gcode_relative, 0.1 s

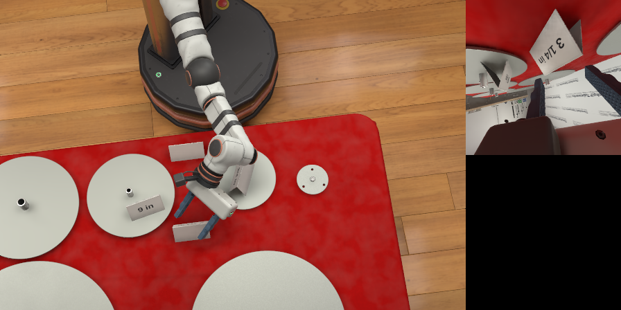R 465 -632 79, -7 -78 -62, 100 -9 0, 70. Camera 946 -968 1916, -24 27 -93, 79 62 -2

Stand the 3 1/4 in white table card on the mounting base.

G91 G1 X0.0 Y0.0 Z-6.9
